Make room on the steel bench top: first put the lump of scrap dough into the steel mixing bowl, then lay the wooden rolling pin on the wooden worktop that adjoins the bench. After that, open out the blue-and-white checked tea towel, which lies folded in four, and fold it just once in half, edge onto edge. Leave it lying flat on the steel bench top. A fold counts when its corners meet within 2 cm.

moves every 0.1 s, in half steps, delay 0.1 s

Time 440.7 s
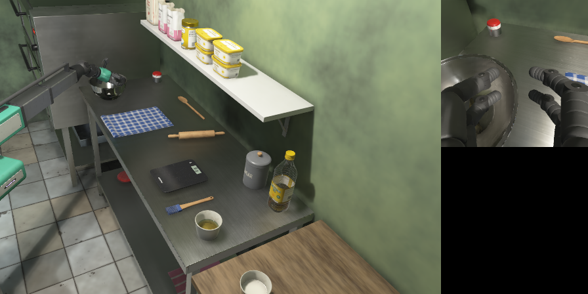C534 R376724726554551567578500437039t519473647i518528647m482528647r482472647e338693661

R504538514482500515500
R507542516481500515500
R506534513484498514500
R501520506491498509500
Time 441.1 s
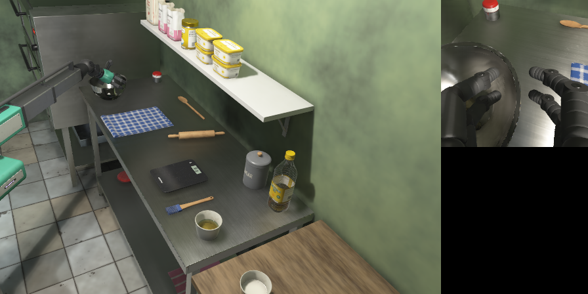C534 R377731729549563560578500437039t519473647i518528647m482528647r482472647e341693666

hold
R500502500
hold
Rt500505500i500495500m500495500r500504500
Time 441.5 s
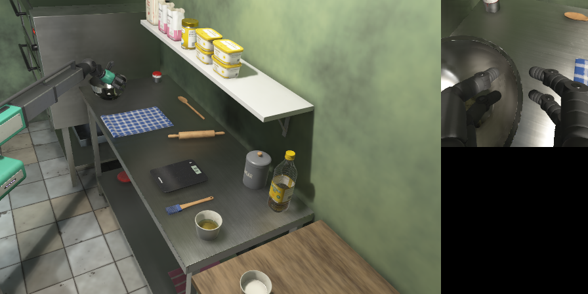C534 R377733729547566559578500437039t519473647i518528647m482528647r482472647e343693669

Rt500506500i500494500r500505500
Rt500506500i500494500m500495500r500505500
Rt500506500i500494500m500495500r500505500
Rt500506500i500494500m500495500r500505500
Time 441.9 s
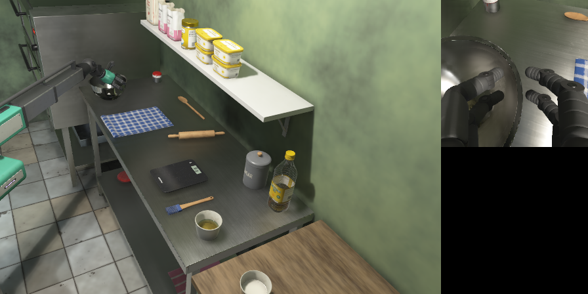C534 R377733729547566559578500437027t519479647i518522647m482523647r482477647e343693669

Rt500506500i500494500m500495500r500505500
Rt500506500i500494500m500495500r500505500
Rt500506500i500494500m500495500r500505500
Rt500506500i500494500m500495500r500505500
